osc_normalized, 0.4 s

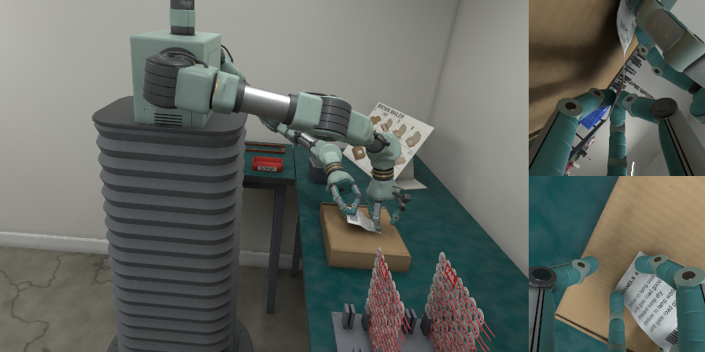R 633 -7 79, 17 0 -99, -99 -1 -17, 46, tips 0 -31 147, 27 15 147, -27 15 147. L 533 -3 99, 24 -88 -41, 89 3 46, 0, tips 0 6 146, 8 -5 147, -8 -4 144. Base. Camera 285 -1052 661, -2 91 -41, 100 5 7

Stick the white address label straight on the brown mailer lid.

[0.003, -0.002, -0.057, 0.000, 0.000, 0.000, 0.35, 0.000, 0.000, 0.000, 0.000, 0.000, 0.000, 0.000, 0.000, 0.000, -0.001, -0.007, -0.007, 0.000, 0.000, 0.000, 1.00, 0.000, 0.004, 0.006, -0.008, -0.001, -0.003, 0.000, 0.000, 0.000, 0.000, 0.000, 0.000]
